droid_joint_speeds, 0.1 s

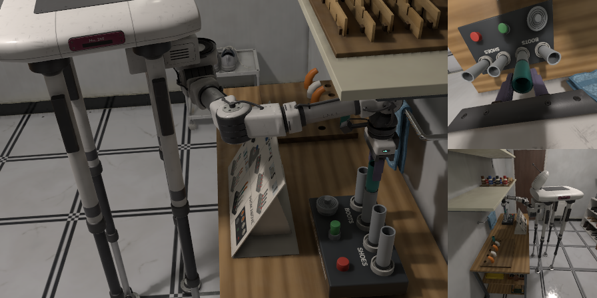R joints 90 97 -82 79 95 -100 2, 616 -454 248, -1 1 -100, 20 98 0, 34. Torso joints 666. Base. Camera 47 -1393 1091, 15 80 -58, 97 -23 -7

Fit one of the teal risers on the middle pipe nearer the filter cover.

[0.02, 0.11, -0.17, 0.02, 0.14, 0.15, 0.00, 0.78, -0.020, 0.000, 0.000, 0.00]
